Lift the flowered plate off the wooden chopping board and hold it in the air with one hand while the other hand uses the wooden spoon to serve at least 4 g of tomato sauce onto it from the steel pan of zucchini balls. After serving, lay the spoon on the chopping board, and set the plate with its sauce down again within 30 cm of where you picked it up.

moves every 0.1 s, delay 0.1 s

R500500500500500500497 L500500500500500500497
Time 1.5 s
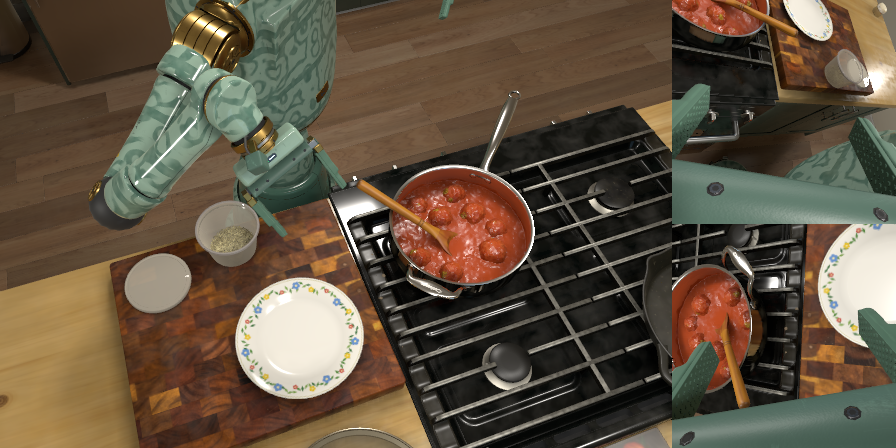C557 R490692381556576467423533445110e407699390 L538680491474552419409459503110e564702586

R497502498501499499500 L498501496500498501500
R492506493503499498494 L496504490501496504494
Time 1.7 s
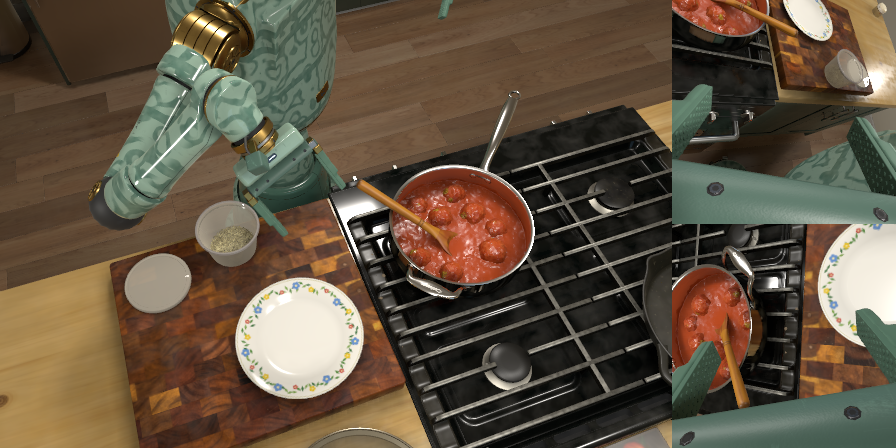C557 R490692381556576468423533445107e407699390 L538680491475552418409459502107e564702586

R486511486505498496500 L492508482501492507500
R481516480507497494493 L489511475501488510494
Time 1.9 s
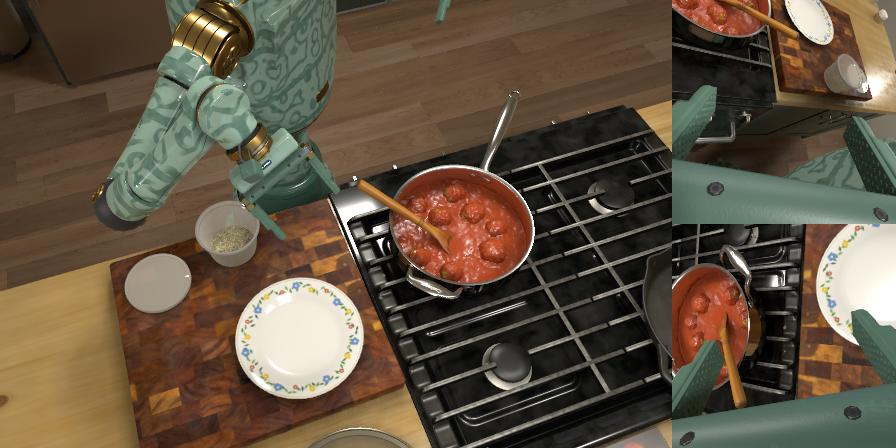C557 R486695378559576472425538445101e407707394 L536682487477552417411454496101e565703582

R478518478509496493500 L488512471501487512500
R478519478509496493494 L488513470502487512494
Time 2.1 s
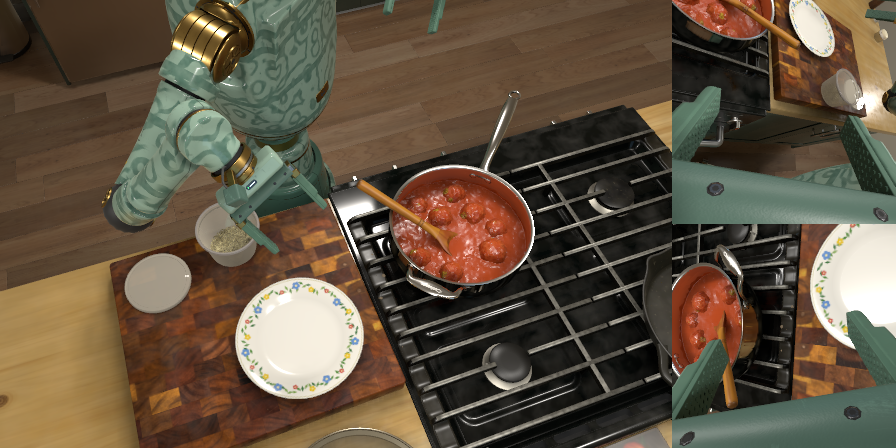C557 R482699373564574479429545446094e407716399 L534685480480550416417446487095e565704577

R478519478509496493500 L488513470502486512500e499510466
R478519479508496493493 L488513470501486512494e497512465
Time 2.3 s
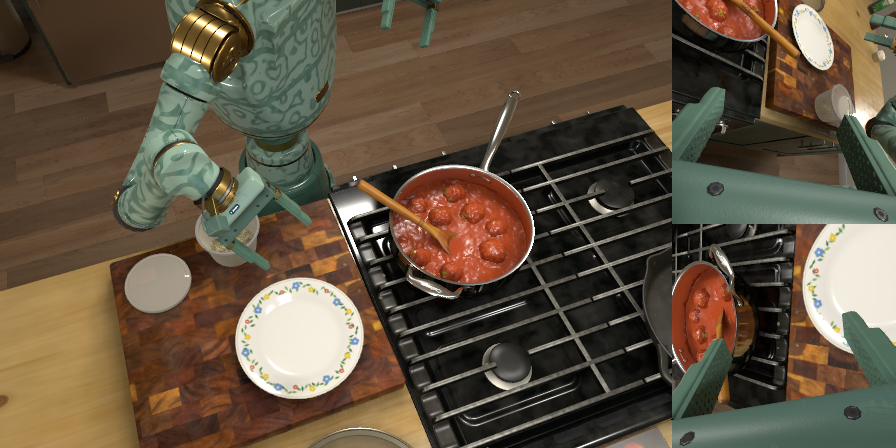C557 R477703368568572486434553447088e408722404 L532688473485550415424439478089e565706569

R477519479508496493500 L488514470501486512500e495511465
R478518478509496493494 L489513471502486511494e493511464
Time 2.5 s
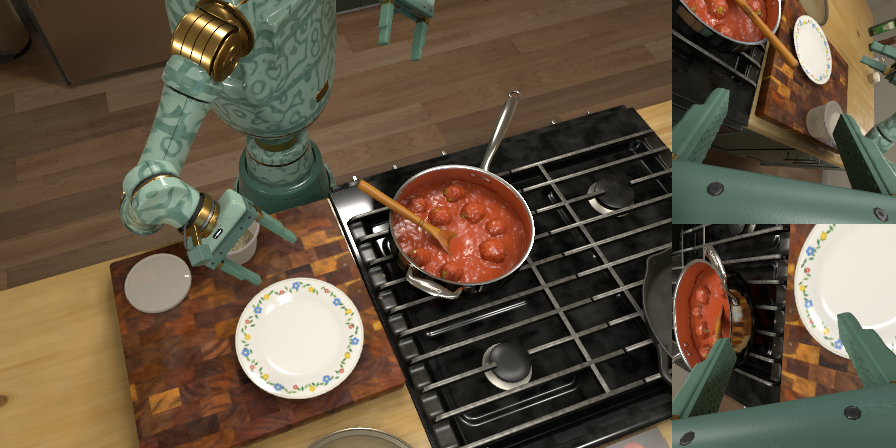C557 R473706364572569491438558448081e408724406 L530691468488550414430434472083e565708565

R478518478509497493500 L489513471502486511500e490511464
R478518479508497494494 L489514470501486512494
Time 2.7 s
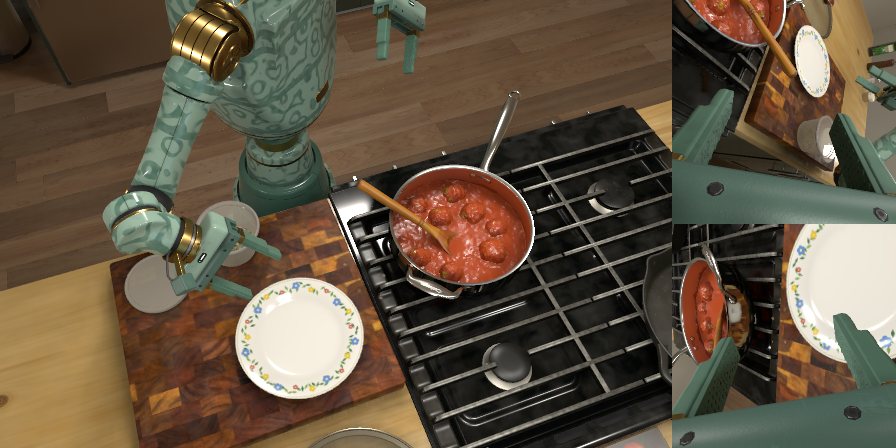C557 R468710359576565498443565451075e409725407 L527693462492551414439429464077e564710557

R479517480508497494500 L489515471501486512500
R480517480509497494493 L489515471502486512494
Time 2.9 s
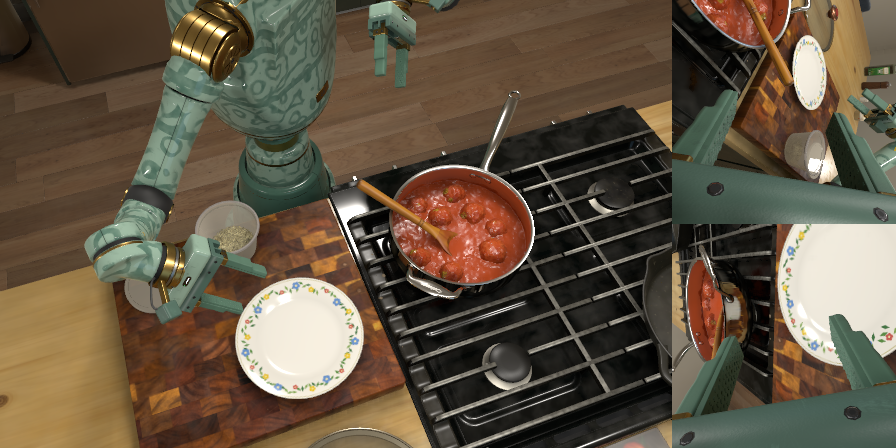C557 R462715354580560506449573454069e408725407 L524698453498551414453423456071e559714546

R480518480509497494500e493489493 L489515470502487512500
R480519480509497494494 L490515470501487511494
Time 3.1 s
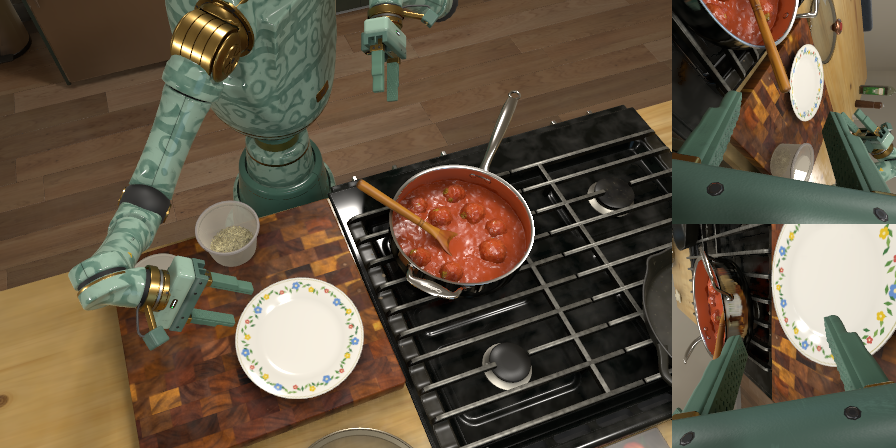C557 R458719349582555512454578459062e407723406 L522701447501552415465420451065e556716539

R481518482509498494500 L490516471501487511500
R483517483509498494496 L491516472501487511495e475513473
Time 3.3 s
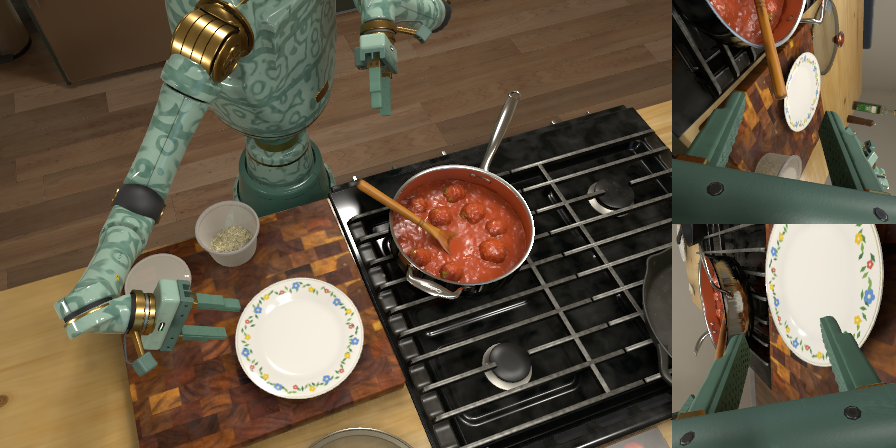C557 R454724345585550518459584464056e406720403 L520705440505553416477418447059e551718533

R485518485509498495500 L492517472502487511500e474512475
R487520487510499496496 L492518471501487511495
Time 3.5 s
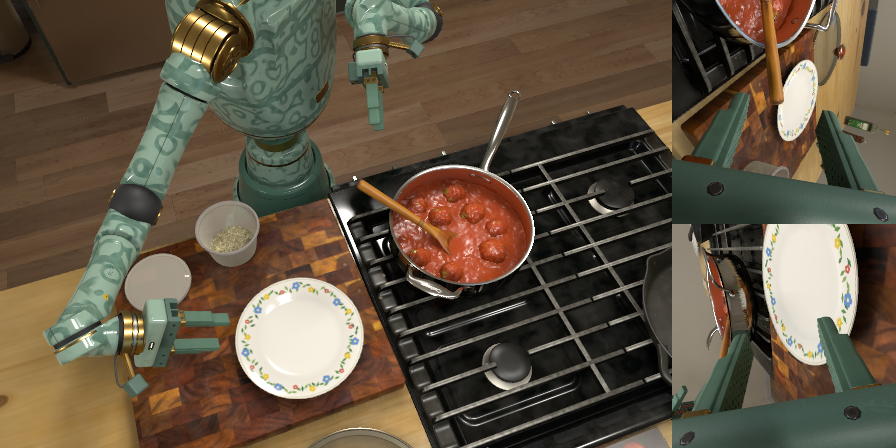C557 R451727342586546522462587468052e406718401 L518708436508555417486418445054e548720530

R491520491511500497500 L494519472501488511500
R496521496511501497500 L496521473501490510497
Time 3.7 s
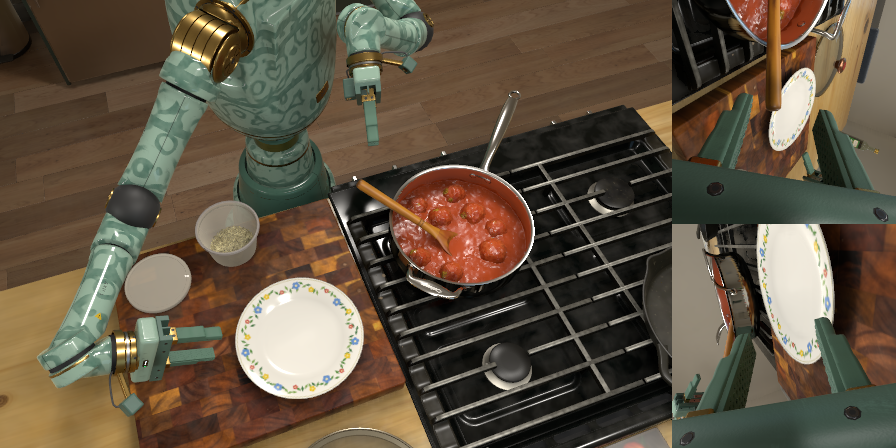C557 R448732339588539527466591477048e408712396 L517713427512557419501418443049e540722523

R499518499510502498500 L498520476500492508500
R500514500508502499500 L499516482500494506500
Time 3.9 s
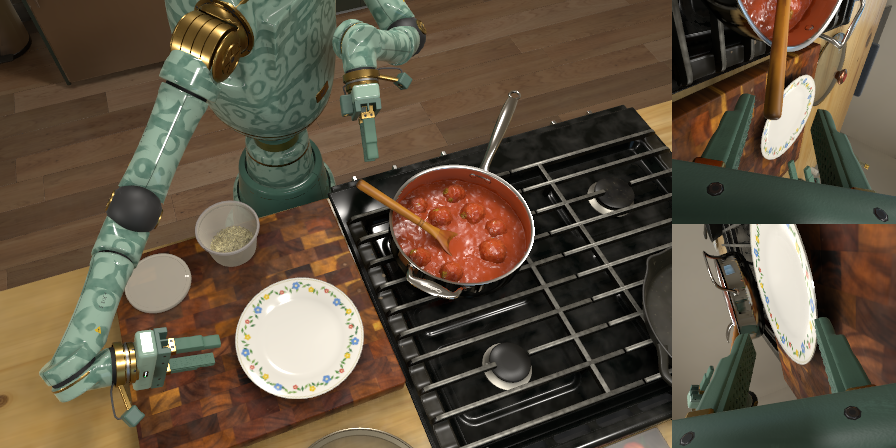C557 R448737339589535529468594485048e410710394 L516718422513558420510418443046e536723521

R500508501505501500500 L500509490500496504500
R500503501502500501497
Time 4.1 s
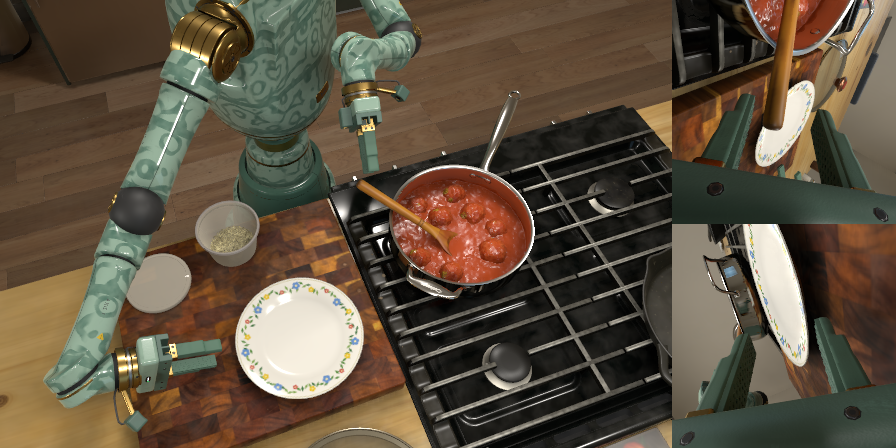C557 R448739339589534530468594489048e411710393 L516720419514558420514419443046e535724520

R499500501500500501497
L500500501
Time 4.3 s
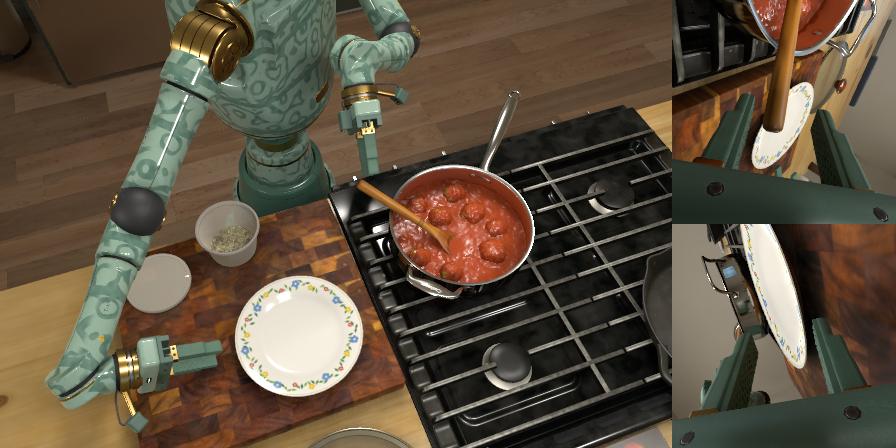C557 R448739339589534530468594489045e412709393 L516720419514558420515419443046e534724519

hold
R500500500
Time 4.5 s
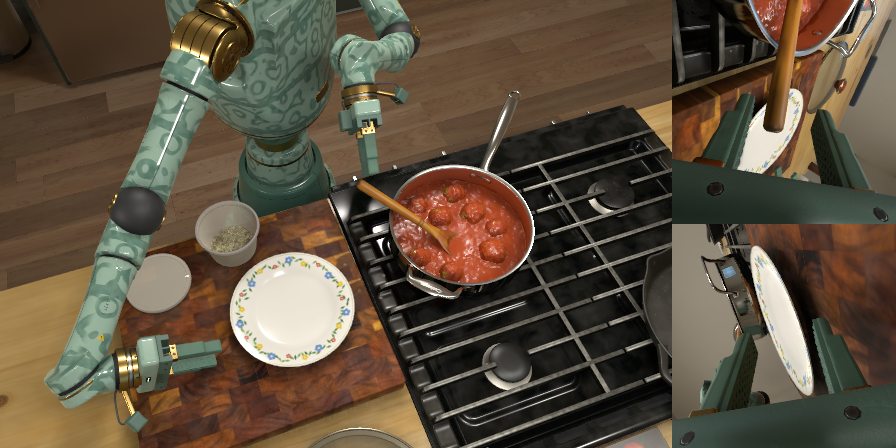C557 R448739339589534530468594489045e411709393 L516720419514558420515419443046e534724519

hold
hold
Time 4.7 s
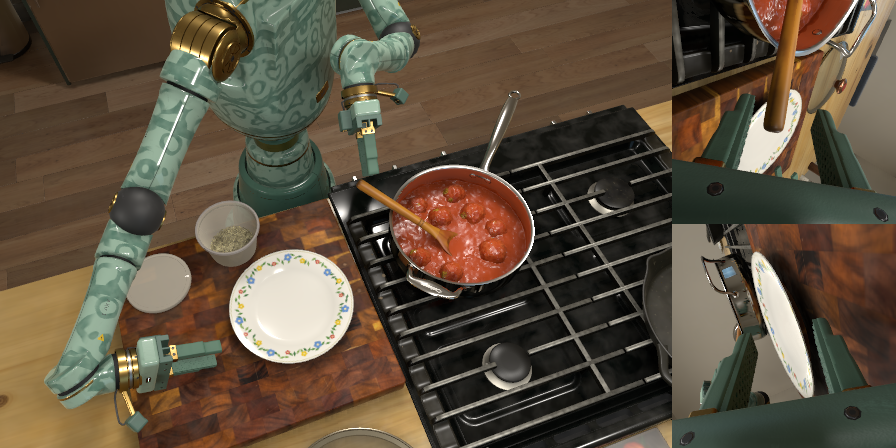C557 R448739339589534530468594489045e411709393 L516720419514558420515419443046e534724519

R500499501
R499499507500501500500
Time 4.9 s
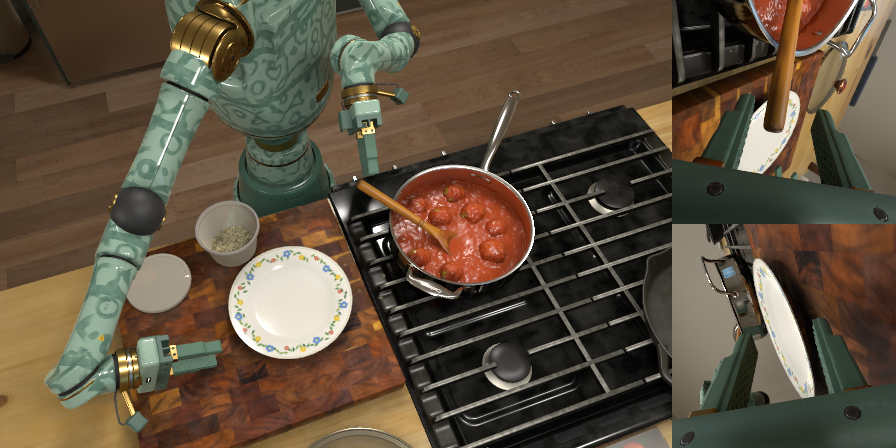C557 R448739339589534530468594489045e411709393 L516720419514558420515419443046e534724519

R497500514500502500500
R494500524500503500500
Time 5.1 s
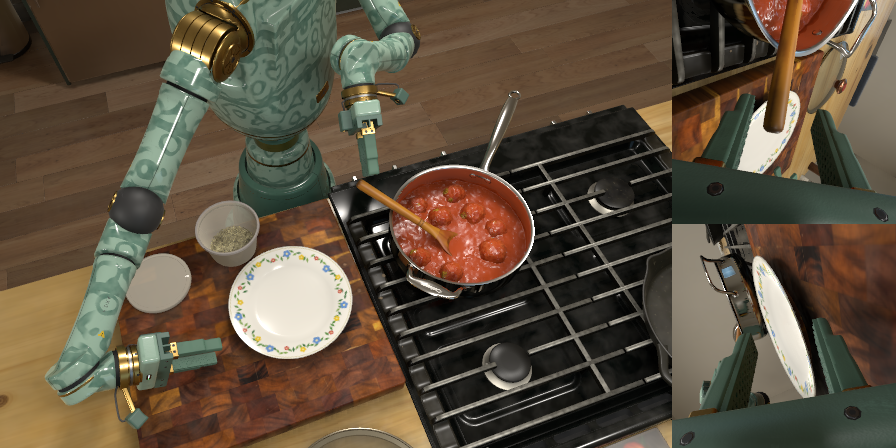C557 R447739342589535529467594490045e408714397 L516720419514558420515419443046e534724519

R492500531500505499500
R491500534500505499500
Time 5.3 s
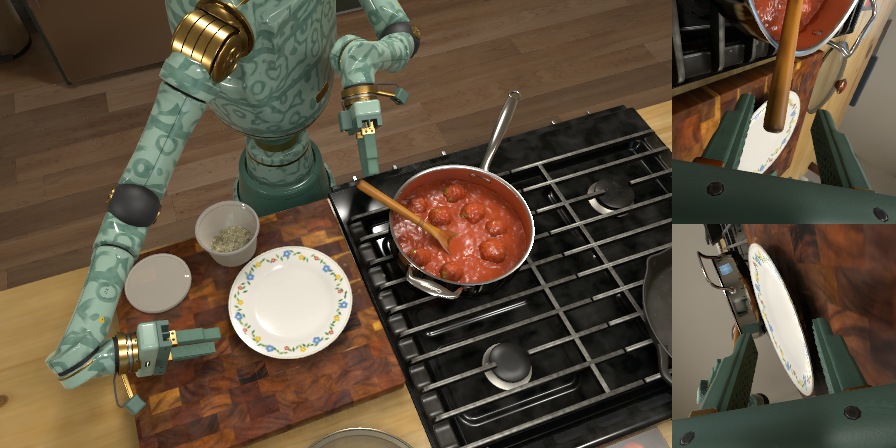C557 R445739348590535525467594491045e403721406 L516720419514558420515419443046e534724519

R491500533500505499500
R494500527500504499500
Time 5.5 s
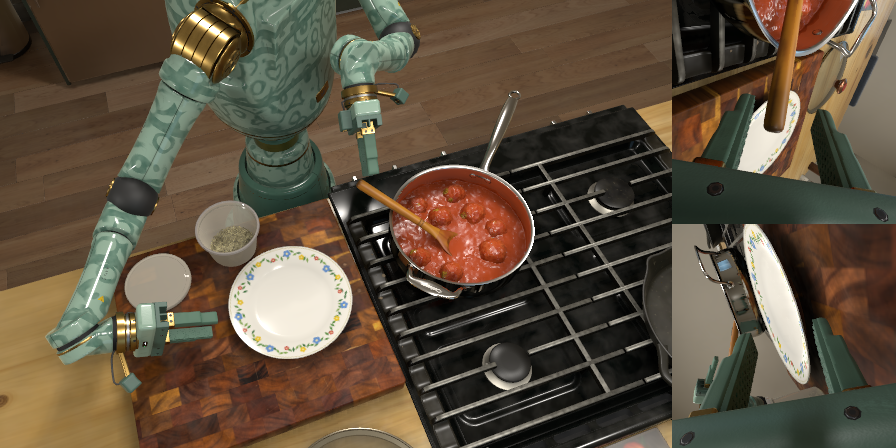C557 R444739354591535522466594491045e401724411 L516720419514558420515419443046e535724519

R496500519
R498499509501500500500
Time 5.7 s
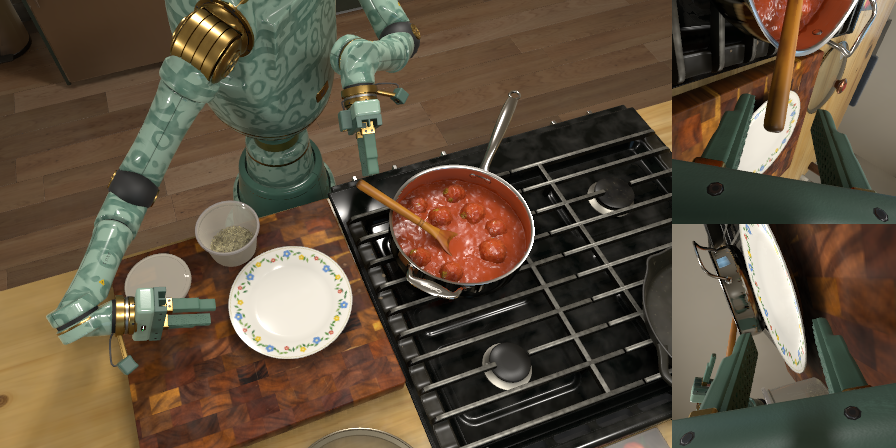C557 R443739359592535519466594492045e399728419 L516720419514558420515419443046e534724519

R499500503501500500500 L500500500
R500500501
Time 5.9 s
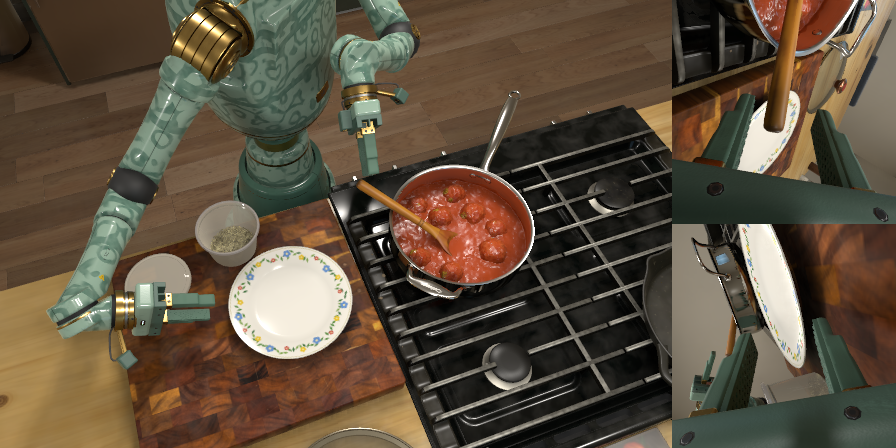C557 R442739361592535519466594493045e398729421 L516720419514558420515419443046e534724519

hold
hold
R501502500 L501502500
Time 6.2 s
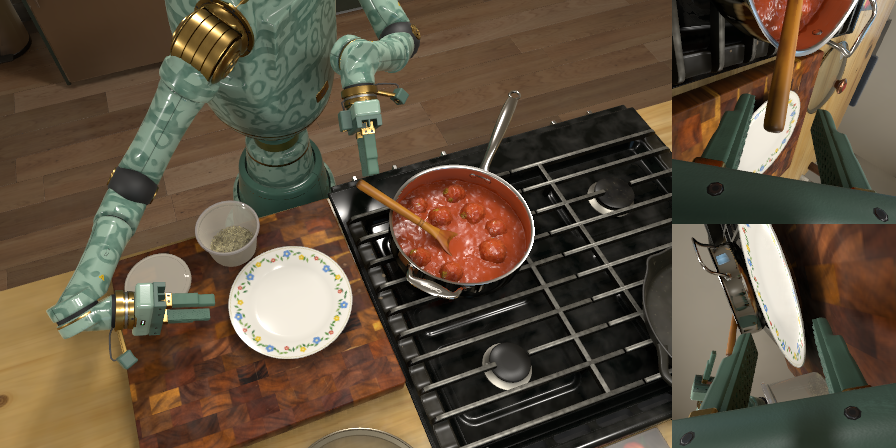C557 R442739361592534519466594493045e398729421 L516720419514558420515419443046e534724519

R502504500 L502503499500500501500
R503505501 L503504499
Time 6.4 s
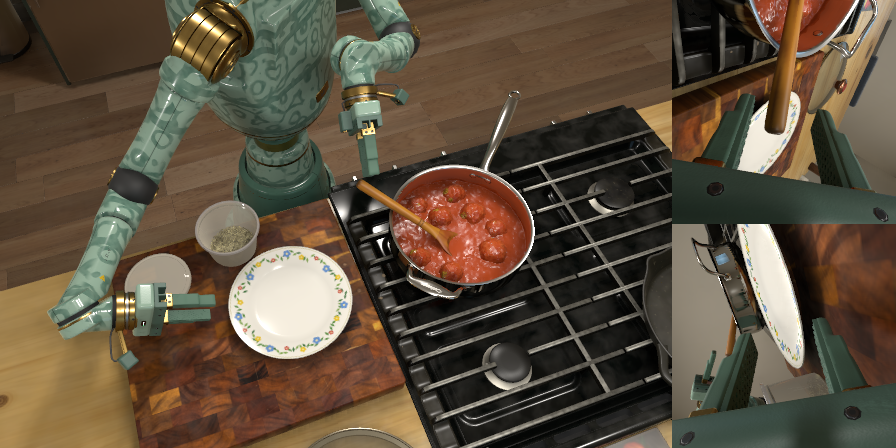C557 R443740361592534519466594493045e398729421 L516721419513559420515419443046e535724520

R503505501 L503504500
R502504500500500499500 L502503500501500501500
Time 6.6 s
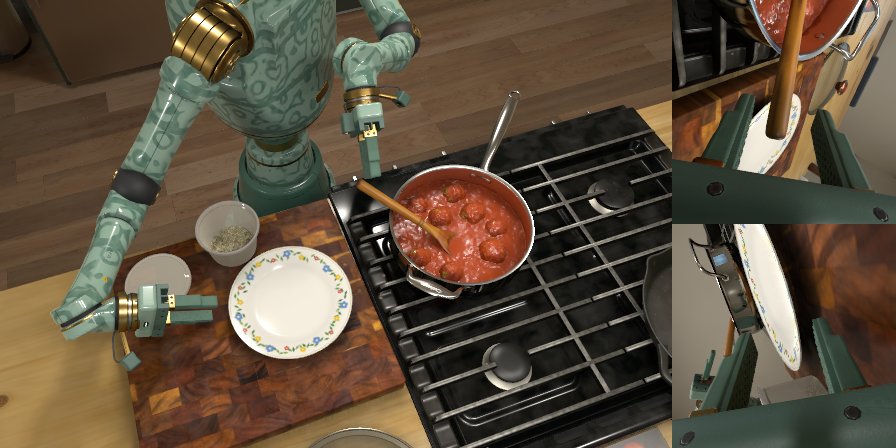C557 R443741361592534519466594493045e399730421 L517722419513559420515419443046e535724520

R501504500
R500505500
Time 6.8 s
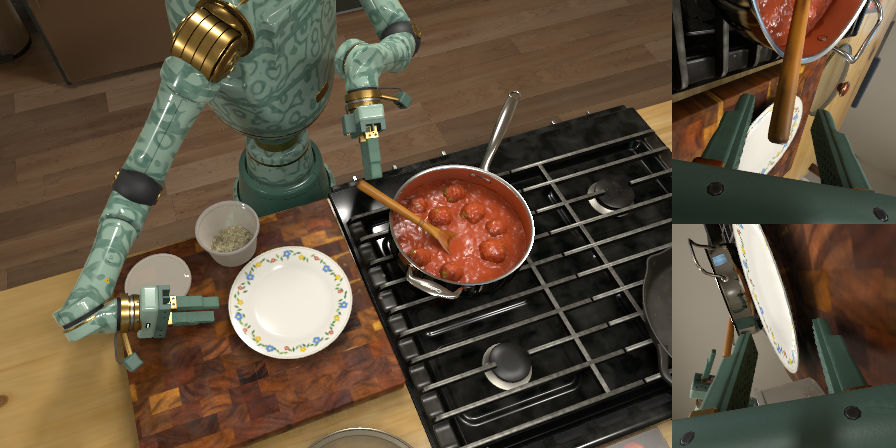C557 R444742361592534519467594493045e399730421 L517722419513559421516420443046e535724520

R499506501
R500505501
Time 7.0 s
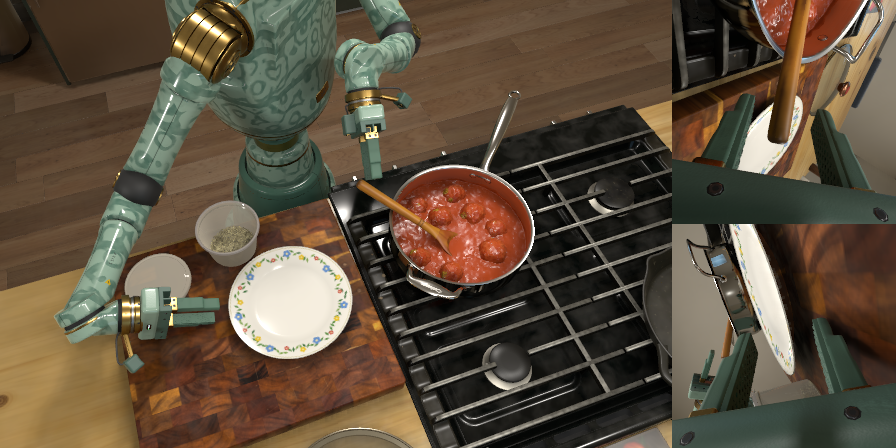C557 R444744361592533519468594493044e400731421 L517722419513559421516420443046e535724520

R500499500500500500503
R500499500500500501503
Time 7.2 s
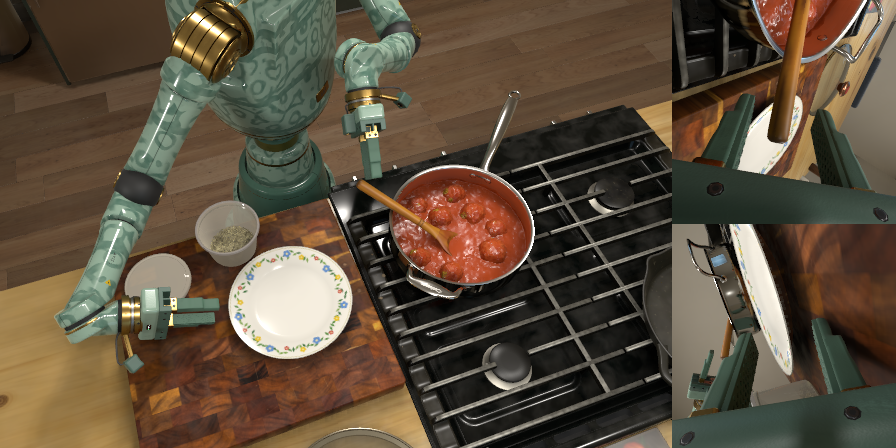C557 R444743361592533519468594493046e400731421 L517722419513559421516420443046e535724520

hold
hold
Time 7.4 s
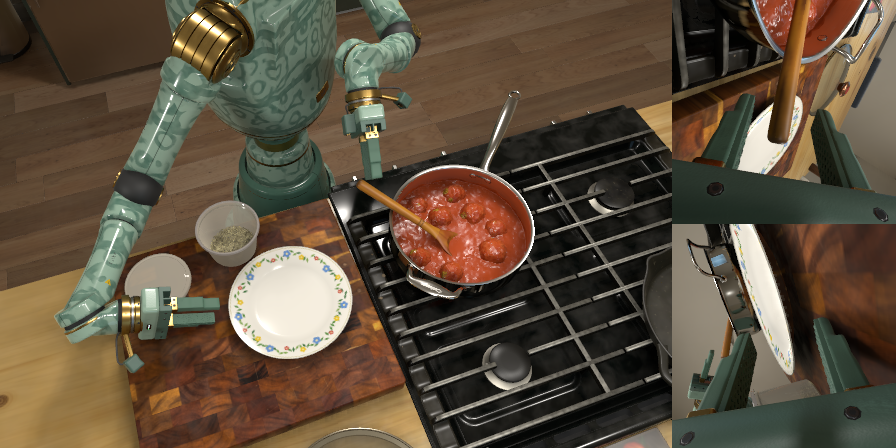C557 R444743361592534519467594493046e400731421 L517722419513559421516420443046e535724520

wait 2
R506500502 L500502497
R512500503 L501505493
